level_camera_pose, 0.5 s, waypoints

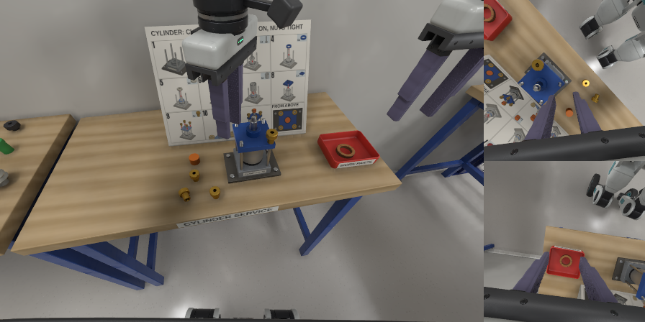R 326 227 313, 0 100 0, -98 0 -18, 62. L -24 251 302, 0 100 0, -42 0 -91, 36. Base. Head 0 50. Camera 425, 0 77 64, 100 0 0
R581557328500600500402500482062 L494563325500600500458500409036 B500500500 E500500

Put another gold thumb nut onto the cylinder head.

L483573324500600500566500425036
